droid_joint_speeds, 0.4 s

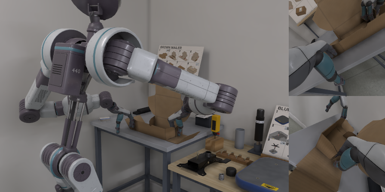R joints 79 34 -89 90 88 -42 -50, 670 15 23, 19 1 -98, -7 100 0, 0, tips 20 45 153, 27 62 153, 6 63 153. L joints 0 45 -9 129 15 -63 38, 497 309 29, 10 0 -99, -99 -2 -10, 104, tips 22 4 153, 30 -120 154, 6 -120 154. Torso joints 531. Base. Camera -732 -1121 637, 69 70 -21, 71 -70 0

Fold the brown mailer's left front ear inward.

[0.00, 0.00, 0.00, 0.01, -0.01, 0.00, 0.01, 1.00, 0.000, 0.000, 0.000, 0.000, 0.000, 0.000, 0.000, 0.000, 0.000, 0.23, 0.08, -0.12, -0.17, 0.25, 0.13, -0.23, 0.18, 0.000, -0.019, 0.002, 0.000, 0.012, 0.002, 0.000, 0.005, 0.000, 0.000, 0.000, 0.000, 0.000]
